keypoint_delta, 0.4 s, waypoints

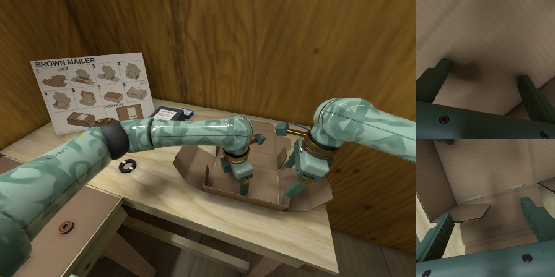R 229 393 270, -14 99 4, 32 1 95, 88. L 96 464 315, 14 99 5, 30 0 -95, 89. Base. Head 16 42. Camera 480, 0 67 74, 100 0 0

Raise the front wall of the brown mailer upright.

R505511514502503504503498504 L501511500498500494497500503 B500500500
